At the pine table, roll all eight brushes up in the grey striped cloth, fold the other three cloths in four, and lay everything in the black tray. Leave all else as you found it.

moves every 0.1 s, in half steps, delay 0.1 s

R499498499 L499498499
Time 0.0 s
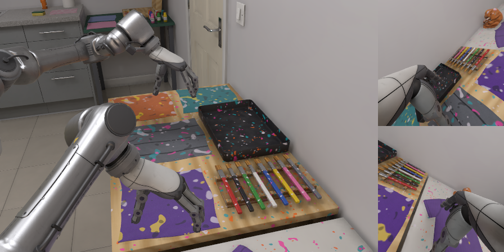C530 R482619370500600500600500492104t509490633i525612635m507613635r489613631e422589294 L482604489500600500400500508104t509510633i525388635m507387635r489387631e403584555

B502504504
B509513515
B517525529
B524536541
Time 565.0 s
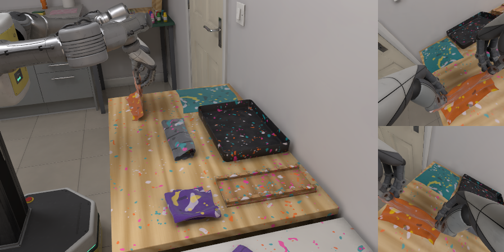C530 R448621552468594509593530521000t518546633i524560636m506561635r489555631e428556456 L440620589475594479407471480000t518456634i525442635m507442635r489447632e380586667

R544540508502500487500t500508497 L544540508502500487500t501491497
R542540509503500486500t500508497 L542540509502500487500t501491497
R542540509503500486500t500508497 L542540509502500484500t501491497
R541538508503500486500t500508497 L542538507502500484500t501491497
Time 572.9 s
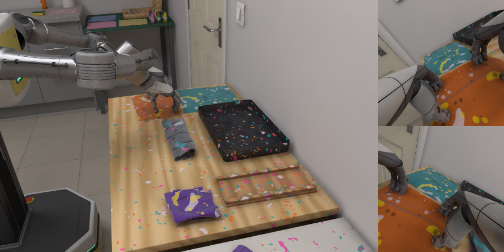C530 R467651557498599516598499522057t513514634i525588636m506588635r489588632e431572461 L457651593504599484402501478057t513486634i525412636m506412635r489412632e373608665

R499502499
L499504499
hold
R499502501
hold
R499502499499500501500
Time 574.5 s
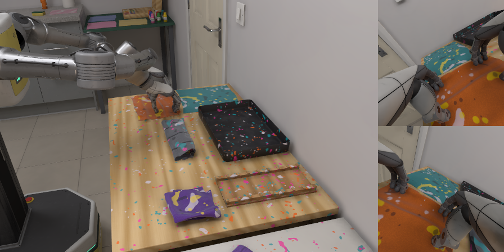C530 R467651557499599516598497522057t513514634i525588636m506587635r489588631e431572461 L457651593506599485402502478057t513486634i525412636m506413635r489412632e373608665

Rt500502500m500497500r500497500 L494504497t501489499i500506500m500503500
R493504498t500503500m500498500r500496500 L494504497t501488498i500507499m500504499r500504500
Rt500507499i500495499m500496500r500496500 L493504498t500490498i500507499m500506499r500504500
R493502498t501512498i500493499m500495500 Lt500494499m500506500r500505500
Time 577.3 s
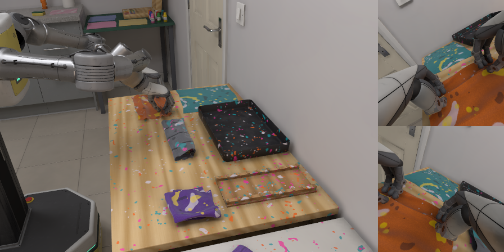C530 R463651556501599516597495522009t518543632i524566634m507570634r489568631e430573460 L452651592508599486402505478007t517458631i525436634m506432634r489435631e371610665

R493504498t499502500i500498500m500498501r500498500 L494504500t499499500
Rt499502499m500498500 Lt499498500r500501501
Rt499502500i500498500m500497500r500498500 Lt499498500i500502500m500502501r500502501
Rt499502500i500498500r500498500 Lt499498500
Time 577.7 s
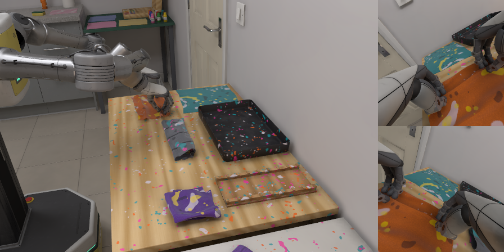C530 R462651556502599516597495522004t518545631i524563634m507568634r489565631e430573459 L452651592508599486402505478004t518456631i524437634m506434634r489436631e371611666

Rt499501500 Lt499498499r500502500
Rt499502499i500498499m499498500r500498500 Lt499498500i500502500m500502500r500502500
Rt499502499m499497500 Lt499499500r500502500
R497504500t499500500i500499500m500498500 L497502500t499500501i500501500r500501500
R497500500500502503500t498495502i500502501m500500501r500502501 L496500498499500501500t498505501i501497500m500499501r500497500
R497498500t498488502i500506501m500503501r500506501 L497498500t498510502i501494501m500496501r500493500
Rt497486502i500507501m500504501r500507500 L497498500t498513502i501491501m500494501r500491500
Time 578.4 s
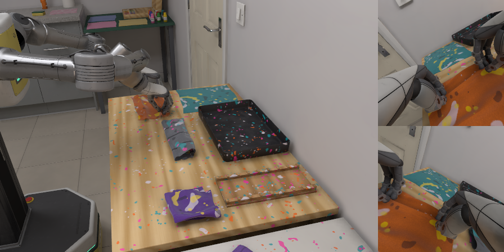C530 R462651556501599516598495522003t518545632i525563634m506566634r489563631e430573460 L452651592508599486402504479001t518455632i524439634m506437634r489439631e371610666

R497500500501500501500m500504501r500507500 Li500494501m500493501r500492500
Rt499495501m500504501 Lm501494501r500496500
R499500499r500502500
R499500499m500503501 Lm501497501
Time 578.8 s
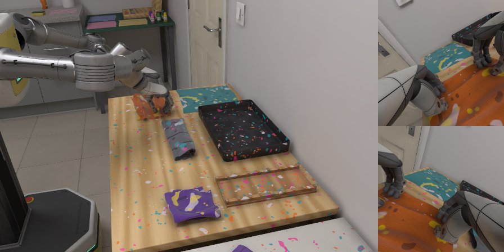C530 R462651556500599516598496521021t516532634i525569635m506569635r489570631e430573459 L452651591507599486402504478021t516468634i525431635m506430635r489429631e371610666

Rt500498500i500502500m500505501r500501500 L497500500t500502500i500498500m500496501r500498500
Lm500496501
R496500498t499497500i500504500m500507501r500503500 Lt499504500i500496500m500494501r500497500
Rm501506501 L497500500
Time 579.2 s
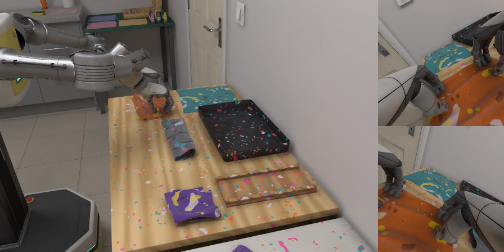C530 R462651556500599517598496521025t515530634i525571635m506572635r489572631e430573459 L451651592507599486402504478025t515470634i525429635m507427635r489428631e371610666

Rt500498500m501506501 Lm499495501
hold
Rt500497500i500502500m500505501r500502500 Lt500502500i500498500m499496500r500498500
L499500499
Rm499503501 Lr500498500
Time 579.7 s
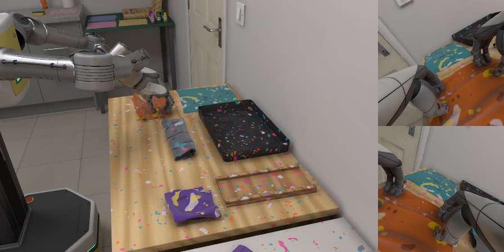C530 R462651556500599517598496521032t515528634i525574635m507577635r489574631e430573459 L451651592507599486402504478031t515472634i525426635m506423635r489426631e370610666

R497502500 L499502499
Rm499501501 Lt500501500m500499501
R499504499 L499504499m501500501
Rm500500501 Lt500502500
Rm500500501 Lm501500501
Lm500501501
Rm500499501
hold
Rt500498500i500502500m500501501r500502500 Lt499503501i500498500m500499501r500498500
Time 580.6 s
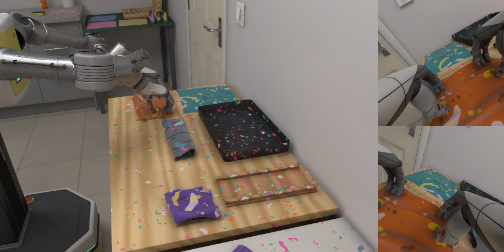C530 R462651556501599517598496521034t514526634i525575635m507577636r489576631e430573459 L451651592508599486402505478034t514474634i525425635m507423636r489424631e370611666

R496504498 L496504498t499504501
R493504498t499497500i500503500m500503500r500503500 L493504498t499505500i500497500m500496500r500497500
R492504497m500503500 L493504498t499505500
Rt500497500i500503500m500504500r500503500 L493502498t499505500i500498500m500497500r500498500
R494502497499498501500t499496500 L493502498t499506500i500498500m500496500r500498500
